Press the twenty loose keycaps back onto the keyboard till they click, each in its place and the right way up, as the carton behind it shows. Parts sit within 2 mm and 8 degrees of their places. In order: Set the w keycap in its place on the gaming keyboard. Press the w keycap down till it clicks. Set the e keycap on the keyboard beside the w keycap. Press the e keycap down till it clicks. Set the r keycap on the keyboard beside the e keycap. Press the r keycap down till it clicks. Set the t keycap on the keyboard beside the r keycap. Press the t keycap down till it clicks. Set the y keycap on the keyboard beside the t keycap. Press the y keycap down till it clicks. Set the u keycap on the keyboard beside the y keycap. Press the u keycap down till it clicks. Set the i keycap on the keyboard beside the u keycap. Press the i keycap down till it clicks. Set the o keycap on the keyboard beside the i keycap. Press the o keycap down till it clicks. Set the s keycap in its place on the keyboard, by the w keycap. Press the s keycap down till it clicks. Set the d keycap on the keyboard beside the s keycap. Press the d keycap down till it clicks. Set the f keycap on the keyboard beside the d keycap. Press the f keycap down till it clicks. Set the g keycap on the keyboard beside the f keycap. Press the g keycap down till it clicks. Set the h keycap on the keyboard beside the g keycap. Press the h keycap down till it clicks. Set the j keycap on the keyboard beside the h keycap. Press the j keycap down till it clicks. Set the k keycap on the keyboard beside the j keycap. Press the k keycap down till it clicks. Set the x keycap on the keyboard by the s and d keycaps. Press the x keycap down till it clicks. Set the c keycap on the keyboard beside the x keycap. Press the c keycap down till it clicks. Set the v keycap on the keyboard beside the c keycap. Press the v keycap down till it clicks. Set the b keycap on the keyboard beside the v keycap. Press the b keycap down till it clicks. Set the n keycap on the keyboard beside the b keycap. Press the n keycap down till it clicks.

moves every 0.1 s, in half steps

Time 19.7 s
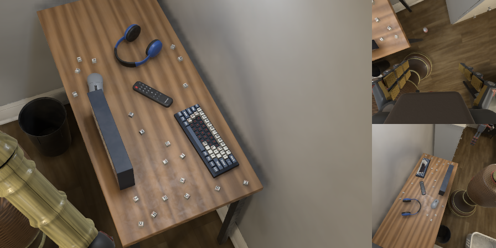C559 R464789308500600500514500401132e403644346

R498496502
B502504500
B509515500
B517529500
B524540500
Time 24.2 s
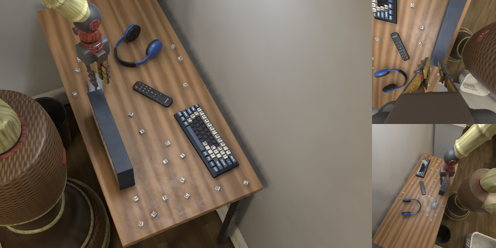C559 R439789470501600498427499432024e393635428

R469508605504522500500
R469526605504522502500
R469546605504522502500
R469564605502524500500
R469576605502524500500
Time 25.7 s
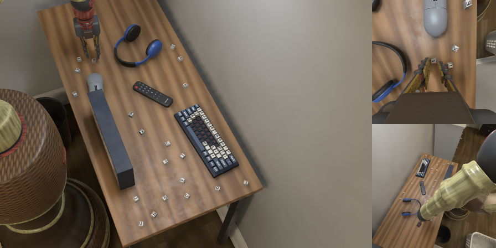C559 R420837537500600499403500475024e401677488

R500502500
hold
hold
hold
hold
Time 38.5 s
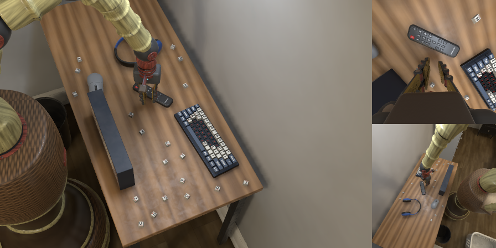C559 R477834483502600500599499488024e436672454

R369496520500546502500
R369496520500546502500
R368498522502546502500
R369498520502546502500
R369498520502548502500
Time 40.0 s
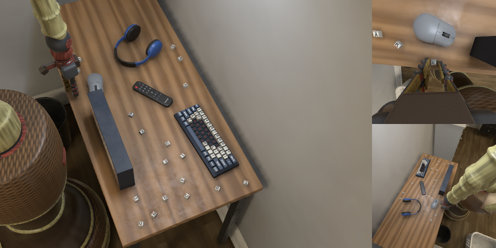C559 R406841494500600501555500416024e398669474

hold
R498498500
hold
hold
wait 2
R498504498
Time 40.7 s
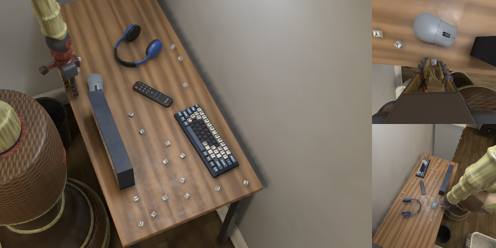C559 R406841494500600501555500416024e398669474

R498512498
R498514498
R500508500500500500490
hold
hold
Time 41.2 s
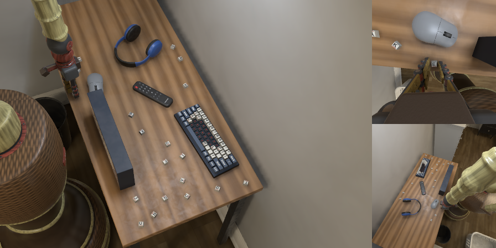C559 R406844494500600500555500416024e399672476

hold
R498498498
hold
R498496498
R498490498
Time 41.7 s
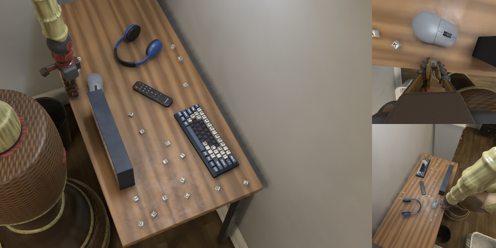C559 R406844494500600500555500416014e399672476

R498478498
R502456498
R510440497
R535446494500502500500
R564466490
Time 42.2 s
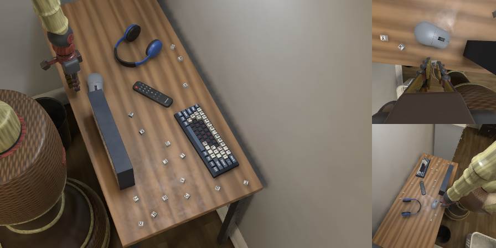C559 R411833493500600501554501416014e399663469

R596484486
R619494480
R630498476500502500500
R630498474
R628498472498502498500
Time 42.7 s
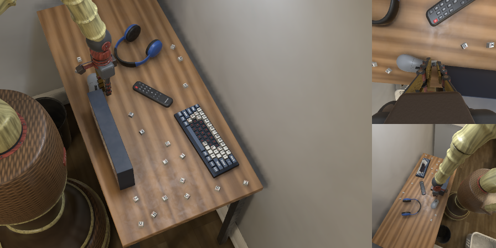C559 R443832488499600501553502415014e417665461

R630496472499502496500
R631496470
R631498468500502498500
R631498466
R629498464498502498500
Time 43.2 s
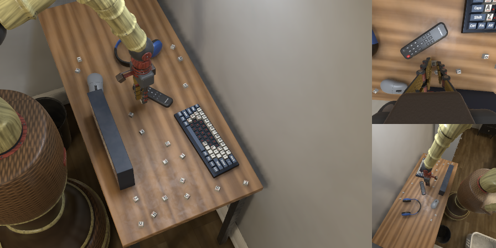C559 R478832480499600501552502414014e435670452

R630498462
R628498461499502496500
R628498459
R626496459500502498500
R624496457500502498500
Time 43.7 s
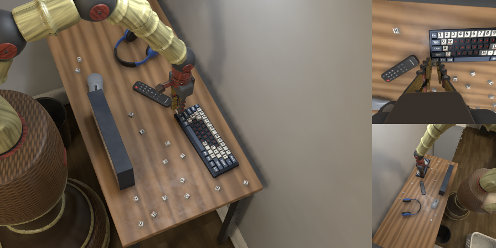C559 R512832470499600501550501414014e451679444

R616498458
R591500465498502498500
R561502475
R532506488
R511512493
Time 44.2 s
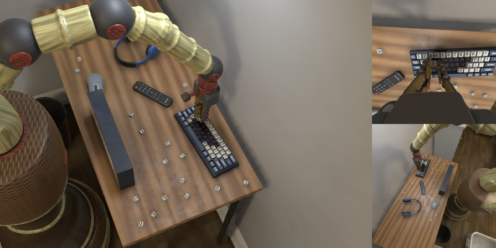C559 R530834464499600500549501413014e460689439

hold
hold
R500496500
hold
hold
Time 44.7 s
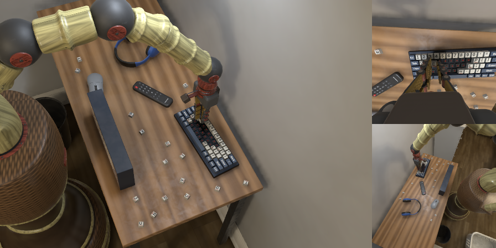C559 R530835464500600500549500413014e461690439

R498502500
R498506500
R498510500500498500500
R500508498
R498506498
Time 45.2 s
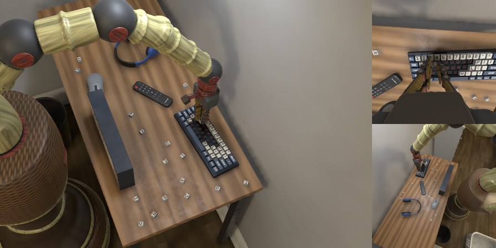C559 R531837464500600500550500414014e462692440

R496502498502500498505
hold
R496496498500500500500
hold
hold
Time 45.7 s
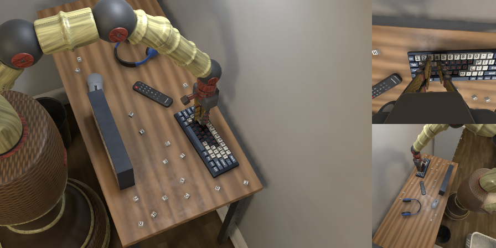C559 R530838464500600500550500414020e462692440

hold
R498498498
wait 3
R498494498
R498492498500500500480
hold
R498494498
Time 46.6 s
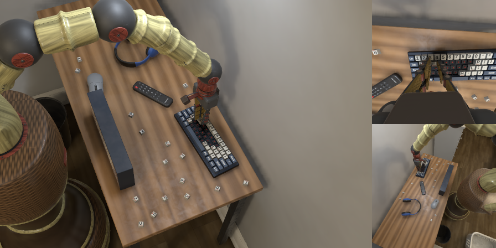C559 R530837464500600500550500414019e462692439

hold
hold
hold
hold
hold
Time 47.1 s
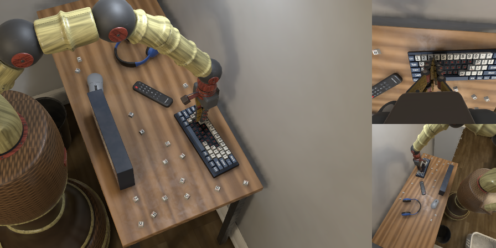C559 R530837464500600500550500414000e462692439

hold
R498504498
R496512498
R494516497
R492520497
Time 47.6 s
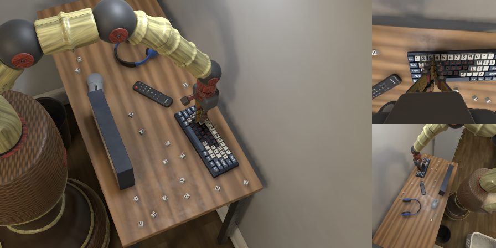C559 R530838464501600500550500414000e462693440

R491526495
R489532495
R489534495
hold
hold
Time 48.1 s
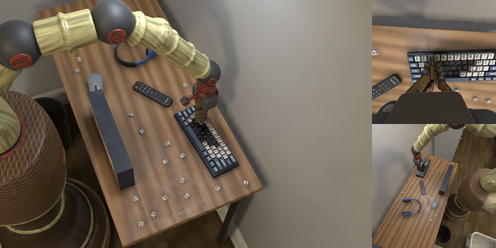C559 R530838464501600501550500414000e462694440

R490520497
R494506497
R496496498
R498490498
R498482502500502498500
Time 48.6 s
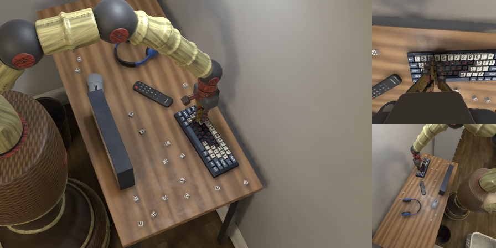C559 R531838464500600500550500414000e462693440

R493478507500506498524
R486480531500518500500
R483488556500532500500
R477494590500550500500
R470498611500564500500
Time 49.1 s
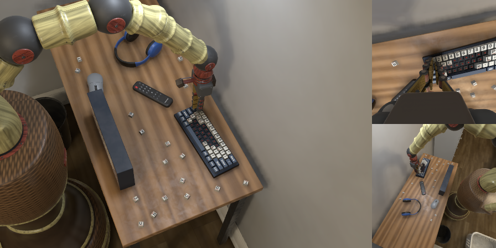C559 R526835479500600500523500403008e459691446

R466498625500570500500
R466494625500572500500
R465494625502572498500
R465496623502572498500
R467496625502572500500
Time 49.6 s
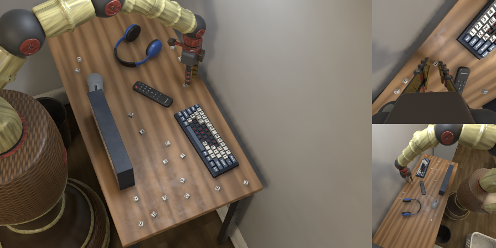C559 R518835513501600499459499409024e453696464

R467496625502572500500
R467498621502570498500
R468500613502566498500
R475510590502552500500
R483520560502536500500
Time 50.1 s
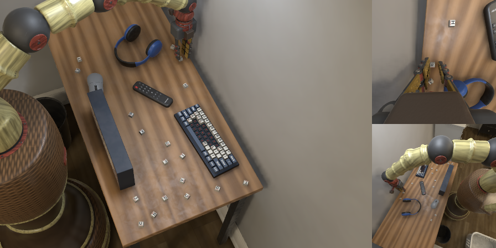C559 R510837542500600499417499444024e447708480

R491524527504520500500
R495516509
R498506498
hold
hold
hold
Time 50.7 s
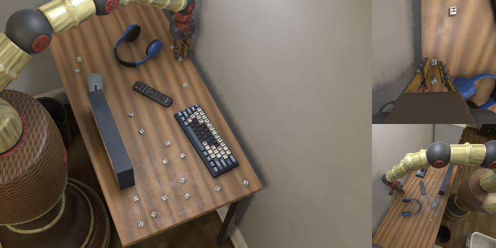C559 R509841545500600500414500449024e447713482

hold
hold
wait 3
R498504498
R498510498500502500500
R499512496
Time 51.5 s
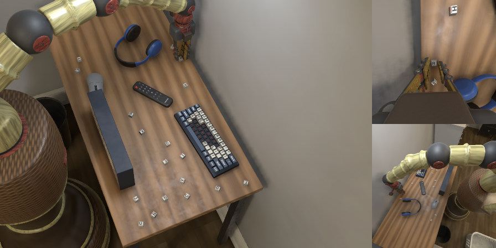C559 R510843545500600500414500449024e447714482

R499508496500500500490
hold
R496496498500500498500
hold
hold
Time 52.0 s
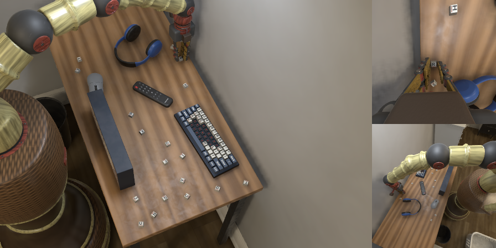C559 R509844544500600500414500449019e447715483

hold
hold
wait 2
R499488496
R501478490500496500500
R505458472500486500500
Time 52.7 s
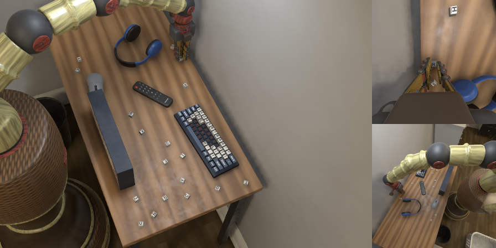C559 R510842544500600500414500448015e447713482

R511446447500474500500
R522448420500458500500
R525466394500446502500
R528484385500440502500
R531492381500438500500
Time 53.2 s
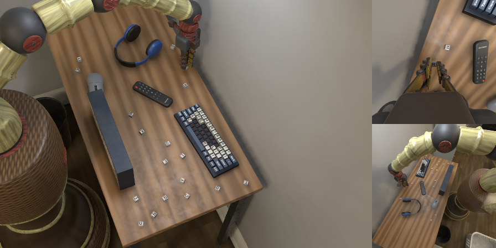C559 R516833522500600501441501420015e450699470

R531496381500436500500
R531496381498436500500
R529496381498436500500
R529496379498438500500
R531496379500438500500
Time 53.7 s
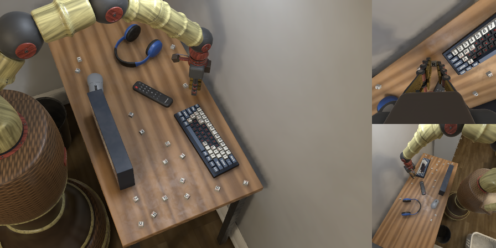C559 R524833491500600501494501400015e456692453

R531496381500436500500
R528496387498438500500
R525496396498444498500
R518498420498458498500
R513498445498472500500
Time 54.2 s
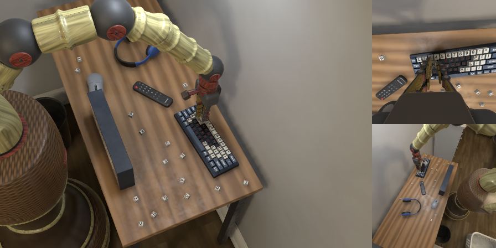C559 R532833463500600501543501410015e461689438

R505502474498484500500
R501504492
R498502498
hold
hold
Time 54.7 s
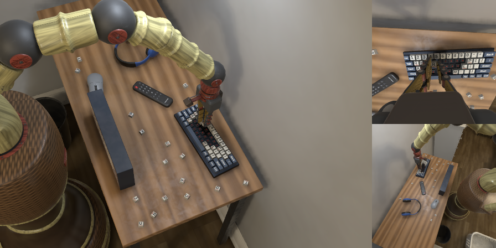C559 R533835460500600500550500413015e462690437

hold
hold
R498502498
R498508498
R498510498
R498508498
